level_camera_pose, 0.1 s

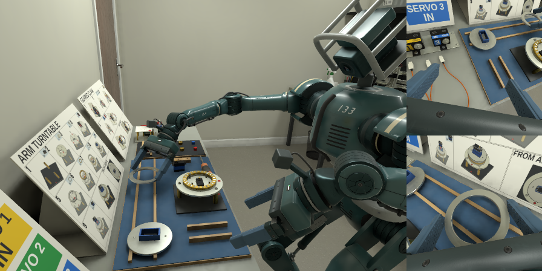R -175 423 756, -44 63 -64, -82 1 57, 103. L 91 326 405, -72 64 27, 35 0 94, 110. Base. Camera 495, 1 36 93, 100 -3 0
R456606439456563436418501557103 L523581351428564527535500594110 B500500500

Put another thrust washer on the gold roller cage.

R461597438456563436418501557093
